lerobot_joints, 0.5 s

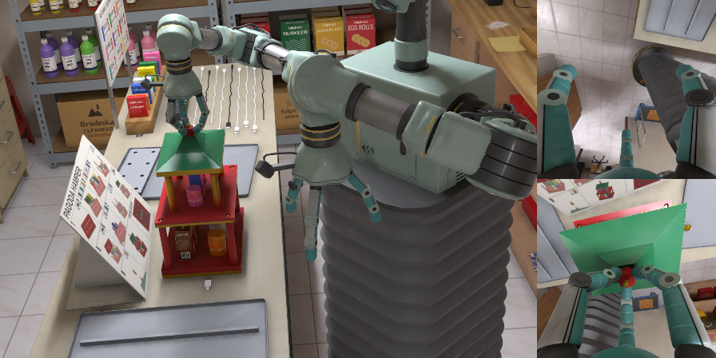R joints 108 107 -83 122 -142 149 -53, 222 -533 345, 0 0 -100, -99 -15 0, 18, tips 0 -16 145, 14 8 146, -15 9 146. L joints 116 37 -85 106 -111 130 -63, 424 162 464, 0 0 -100, 0 -100 0, 142, tips 0 82 147, 71 -41 147, -71 -41 147. Torso joints 504. Base. Camera 1119 918 1124, -54 -69 -49, -76 65 -8
{"right_j1.pos": 107.9, "right_j2.pos": 106.6, "right_j3.pos": -82.9, "right_j4.pos": 122.0, "right_j5.pos": -142.5, "right_j6.pos": 149.3, "right_j7.pos": -53.0, "right_grip.pos": 12, "right_thumb_x.pos": 0.0, "right_thumb_y.pos": -16.0, "right_thumb_z.pos": 145.4, "right_index_x.pos": 14.2, "right_index_y.pos": 8.4, "right_index_z.pos": 145.7, "right_middle_x.pos": -15.3, "right_middle_y.pos": 8.9, "right_middle_z.pos": 146.0, "left_j1.pos": 115.8, "left_j2.pos": 37.0, "left_j3.pos": -84.9, "left_j4.pos": 106.4, "left_j5.pos": -110.6, "left_j6.pos": 129.7, "left_j7.pos": -63.3, "left_grip.pos": 100, "left_thumb_x.pos": 0.0, "left_thumb_y.pos": 82.0, "left_thumb_z.pos": 146.6, "left_index_x.pos": 71.1, "left_index_y.pos": -41.0, "left_index_z.pos": 146.5, "left_middle_x.pos": -71.1, "left_middle_y.pos": -41.0, "left_middle_z.pos": 146.5, "t1.pos": 503.9, "forward.pos": 0.0, "left.pos": 0.0, "turn_left.pos": 0.0}

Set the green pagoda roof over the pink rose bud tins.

{"right_j1.pos": 106.3, "right_j2.pos": 107.5, "right_j3.pos": -84.3, "right_j4.pos": 122.7, "right_j5.pos": -138.8, "right_j6.pos": 142.9, "right_j7.pos": -48.5, "right_grip.pos": 2, "right_thumb_x.pos": 0.0, "right_thumb_y.pos": 2.5, "right_thumb_z.pos": 135.5, "right_index_x.pos": -9.5, "right_index_y.pos": -4.8, "right_index_z.pos": 129.9, "right_middle_x.pos": 10.6, "right_middle_y.pos": -6.1, "right_middle_z.pos": 127.9, "left_j1.pos": 115.9, "left_j2.pos": 37.1, "left_j3.pos": -84.9, "left_j4.pos": 106.4, "left_j5.pos": -110.6, "left_j6.pos": 129.7, "left_j7.pos": -63.4, "left_grip.pos": 100, "left_thumb_x.pos": 0.0, "left_thumb_y.pos": 82.0, "left_thumb_z.pos": 146.6, "left_index_x.pos": 71.1, "left_index_y.pos": -41.0, "left_index_z.pos": 146.5, "left_middle_x.pos": -71.1, "left_middle_y.pos": -41.0, "left_middle_z.pos": 146.5, "t1.pos": 503.2, "forward.pos": 0.1, "left.pos": 0.1, "turn_left.pos": 0.0}
